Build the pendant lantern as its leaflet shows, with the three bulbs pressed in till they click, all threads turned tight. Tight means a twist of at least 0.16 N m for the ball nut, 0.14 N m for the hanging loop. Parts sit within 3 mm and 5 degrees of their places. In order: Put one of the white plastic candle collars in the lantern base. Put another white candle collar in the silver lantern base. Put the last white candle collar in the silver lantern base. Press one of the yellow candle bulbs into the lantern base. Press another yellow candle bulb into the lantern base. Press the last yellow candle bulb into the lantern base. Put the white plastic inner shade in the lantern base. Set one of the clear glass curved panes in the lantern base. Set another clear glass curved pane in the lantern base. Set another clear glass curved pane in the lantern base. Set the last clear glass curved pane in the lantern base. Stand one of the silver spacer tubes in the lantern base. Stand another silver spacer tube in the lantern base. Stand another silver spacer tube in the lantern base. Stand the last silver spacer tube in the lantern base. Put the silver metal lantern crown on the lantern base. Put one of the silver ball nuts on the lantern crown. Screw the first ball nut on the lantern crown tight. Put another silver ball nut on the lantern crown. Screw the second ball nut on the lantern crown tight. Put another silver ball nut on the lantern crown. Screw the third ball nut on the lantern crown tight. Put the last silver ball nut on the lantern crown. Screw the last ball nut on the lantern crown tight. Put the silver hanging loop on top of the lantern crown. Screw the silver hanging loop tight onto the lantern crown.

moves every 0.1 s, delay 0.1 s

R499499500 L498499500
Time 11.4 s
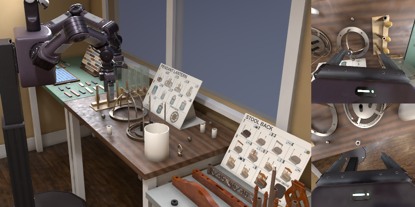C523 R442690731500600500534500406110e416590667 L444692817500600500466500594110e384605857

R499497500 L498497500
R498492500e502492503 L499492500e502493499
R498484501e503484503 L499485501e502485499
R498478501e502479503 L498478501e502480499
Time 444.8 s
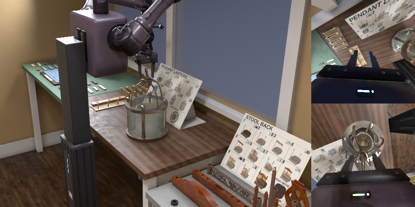C523 R490669742500600500408500460056e520551691 L490662838500600500505500400032e419574828

R499499498500446500500e487490502
R500499498500446501500
R500500498500445500500
R499499499500446500500e485490503
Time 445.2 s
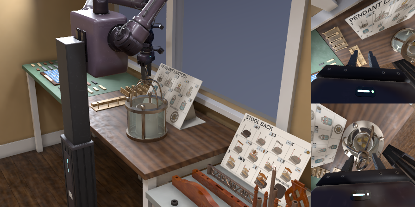C523 R490669742500600500478500402056e514546692 L490662839500600500505500400032e419574828

R499499498500446500500
R499500498500446500500
R500500498500450500500
R500499499500469500500
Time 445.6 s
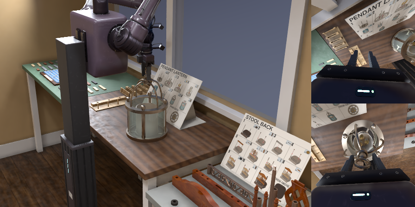C523 R490669741500600500549500413056e509543692 L490662839500600500505500400032e419574828

Re496498502
R500500498500499501500
R500500498
hold
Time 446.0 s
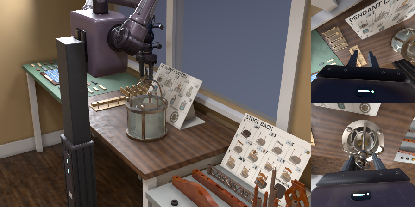C523 R490669742500600500571500430056e506542693 L490662839500600500505500400032e419574828

R499499498500500499460
R499499498500500499460
R499499499501500500460
hold
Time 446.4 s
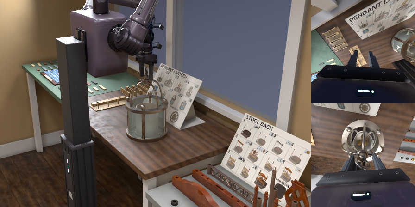C523 R490669742500600500571500430056e506542693 L490662839500600500505500400032e419574828

R500500498
R500500498500500500460
hold
hold
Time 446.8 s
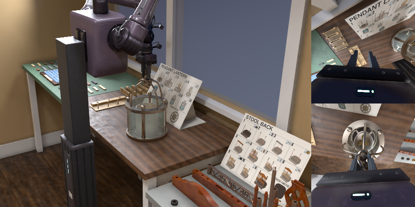C523 R490669742500600500571501430023e506542693 L490662838500600500505500400032e419574828

R500500498500504500500
R500500498500523500500
R500500498500544500500
R500500498500553500500e513508501
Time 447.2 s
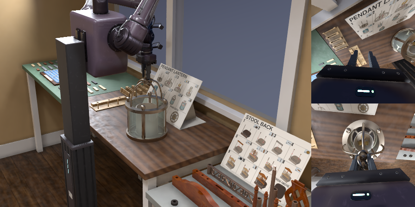C523 R490669742500600500560501420023e508542692 L490662839500600500505500400032e419574828

R501500498499554500500
R501500497499554500500
R501500497500555500500
R501500497500555500500e512510500
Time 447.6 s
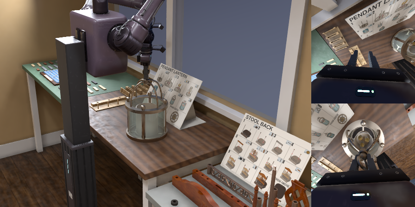C523 R490669742500600501471501404023e516548691 L490662839500600500505500400032e419574828

R501500497499554500500
R500500496499554500500
R500500496499554500500
R500500496499554500500e510510501
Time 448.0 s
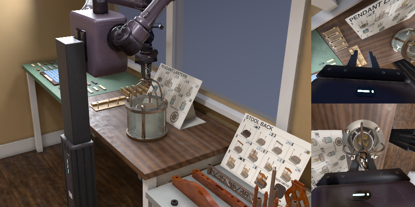C523 R490669742500600501410500457023e522552691 L490662839500600500505500400032e419574828

R500500496499555500500e509510501
R500500496500555500500e510511501
R499500496500554500500e511512501
R499500496499554501500e510512501
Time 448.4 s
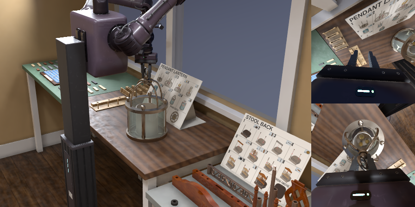C523 R490669742501600501404501529023e525555691 L490662839500600500505500400032e419574828

R499500496500554501500e510512500
R499500496500554500500e510513501
R499500496500554501500e509513500
R498500496500554501500e509512500
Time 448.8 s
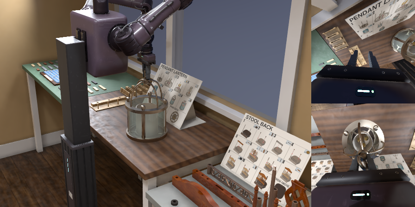C523 R491669742501600500457500590023e529560691 L490662839500600500505500400032e419574828

R498500497500554501500e508513501
R498500497500554501500
R498500497500555501500
R498500497500555501500e507512500
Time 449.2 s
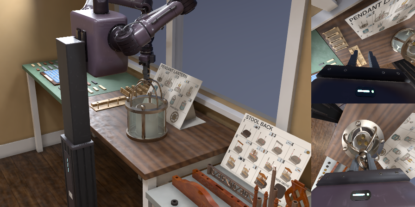C523 R491670742500600500538500592023e532566691 L490662839500600500505500400032e419574828

R498500498500554500500
R499500498500554500500
R499500498501554500500e506511499
R499500498501554500500
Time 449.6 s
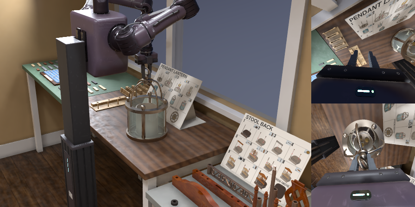C523 R490670742500600500597500523023e536572691 L490662839500600500505500400032e418574829

R499500498500550500533
R500500498500531500500
R500500498501511500500
hold
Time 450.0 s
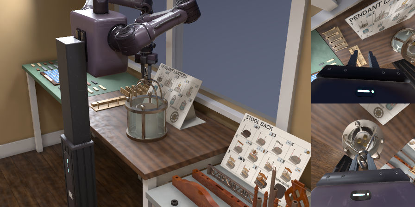C523 R490670742500600500594500465023e537575691 L490662839500600500505500400032e419574828

hold
hold
hold
R499499499
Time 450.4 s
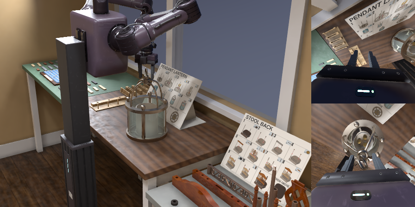C523 R490670741500600500593500464056e537575691 L490662838500600500505500400032e419574828

R499499499500496500500e498496500
R499499499500475500500e496492500
R499499498500453500500
R499500497500444500500
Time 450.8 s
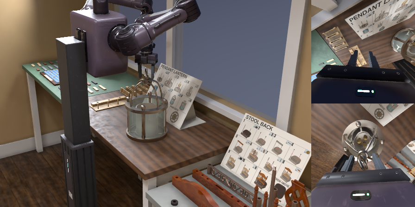C523 R490670742500600500598500481056e536573691 L490662839500600500505500400032e418574828

R500500498500442500500e495489500
R500499499500442500500
R500499499500443500500e493488501
R499500498500442500500
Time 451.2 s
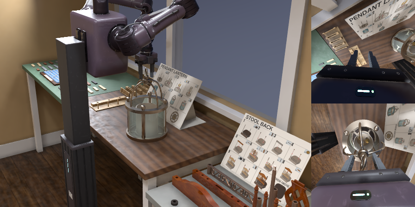C523 R490670742500600500570500571056e533567691 L490662838500600500505500400032e419574828

R499500498500442500500e493488500
R500499498501442500500
R500499498501442500500
R499499498500442500500e491488501
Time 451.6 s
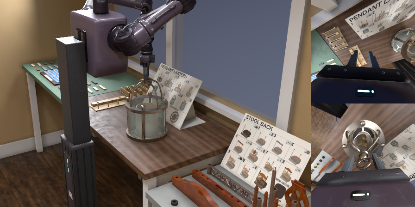C523 R490670742500600500488500599056e530562691 L490662839500600500505500400032e419574828

R499499498500443500500
R500500499500443500500e491488501
R500500499500442500500
R500499499500442500500
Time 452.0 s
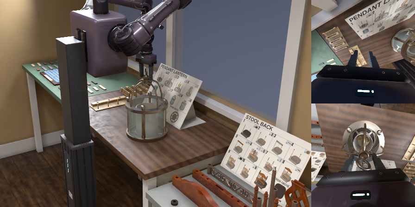C523 R490670742500600500416500554056e526557691 L490662839500600500505500400032e419574828

R499499498500442500500e489488500
R499500498500442500500
R499499498501447500460
R500499498500467501460
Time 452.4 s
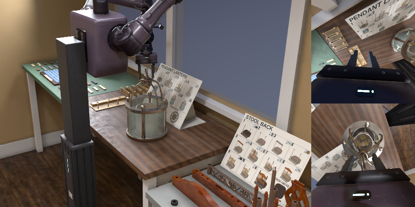C523 R490670742501600500402501478056e522553692 L490662839500600500505500400032e419574828

R500499498500489500460
R500500499e498498501
R500500499500500500460e498499502
R499499498500500500472e500500501
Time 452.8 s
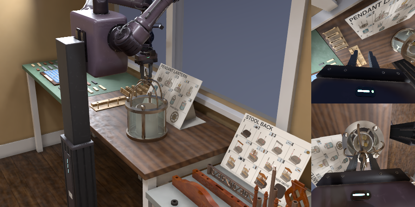C523 R490670742500600500413500451023e520551691 L490662838500600500505500400032e419574828

R499499498e501501501
Re501501500
R499499498500504500500
R499499498500523500500
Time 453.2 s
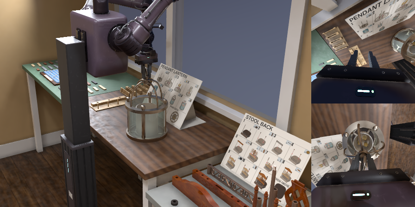C523 R490670742500600500413500451022e520551691 L490662839500600500505500400032e419574828

R499499498500542500500
R499499498500550500500e510510500
R499499498500552500500
R500499498500553500500e510511500
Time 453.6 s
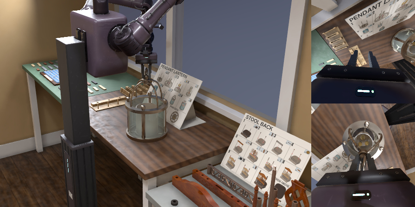C523 R490670742500600500401500512022e525556691 L490662839500600500505500400032e418574828

R500499498501553500500
R500499498500552500500
R500500498500552500500e508510501
R500500498500552500500
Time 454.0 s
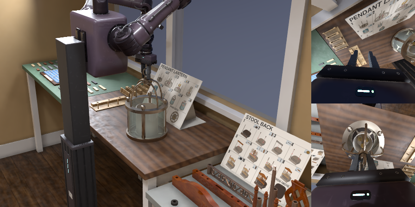C523 R490670742500600500441500580022e529560691 L490662839500600500505500400032e419574828

R501500498500552500500
R501500497500552500500e507511500
R501500497500552500500
R501500497500553500500
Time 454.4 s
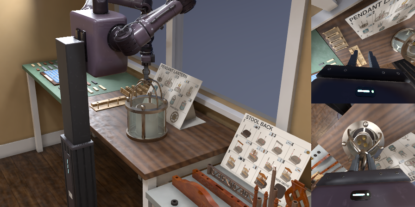C523 R490670742500600500507500600022e531564691 L490662839500600500505500400032e419574828

R501500497500553500500e505510501
R501500496499552500500
R500500497499551500500
R499500498500545500500
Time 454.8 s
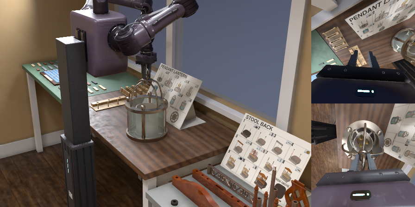C523 R490670742500600500576500565023e534569690 L490662838500600500505500400032e419574828

R499499499500535500500e502506501
R499499499500523500500
R499500499500513500500
R499500498500507500500
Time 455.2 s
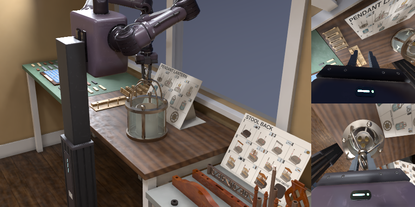C523 R490670742500600500599500517023e536572691 L490662838500600500505500400032e419574828

hold
hold
R499500498500500500533
hold
hold
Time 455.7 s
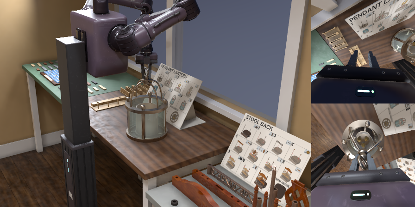C523 R490670742500600500599500512023e536572691 L490662839500600500505500400032e419574828

hold
hold
R500499499
hold
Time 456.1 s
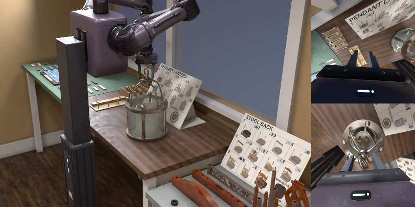C523 R490670742500600500599500512056e536572691 L490662839500600500505500400032e418574828

hold
R500497498
R499484498
R499470498
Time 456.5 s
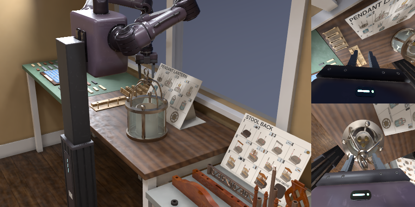C523 R490667742500600500599500512056e536571690 L490662839500600500505500400032e419574828

R501461497e494478484
R503461496e489469479
R513473492e493477475
R524487486e503493472
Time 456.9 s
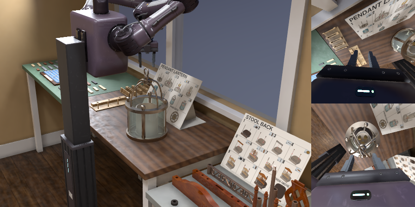C523 R493652740500600500599500512056e532560680 L490662838500600500505500400032e419574828

R536496481e509503466
R544501478e508505462
R546503476e501498462
R544502476e499497465
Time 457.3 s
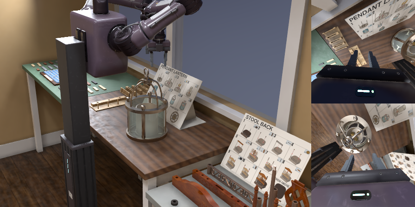C523 R511652731499600500599501512056e535560663 L491662838500600500505500400032e419574828

R536501479e500503473
R527501484e501505481
R515500492
R505500497
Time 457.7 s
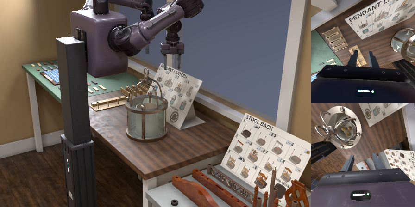C523 R523652725499600500599501512056e535562654 L490661838500600500505500400032e418574829

hold
hold
hold
hold
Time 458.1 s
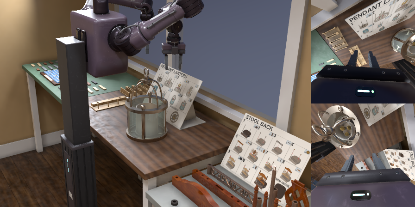C523 R524652725500600500599500512056e535562654 L490662839500600500505500400032e418574829

hold
hold
hold
hold
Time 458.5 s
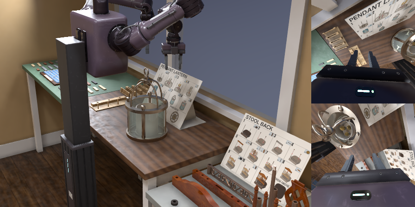C523 R524652725500600500599500512056e535562654 L490662838500600500505500400032e418574829

hold
hold
hold
hold
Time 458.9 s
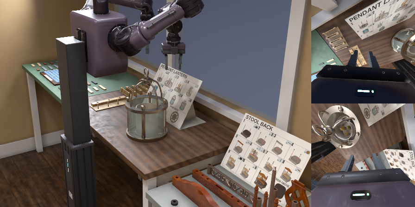C523 R524652725500600500599500512056e535562654 L490662838500600500505500400032e418574828

done
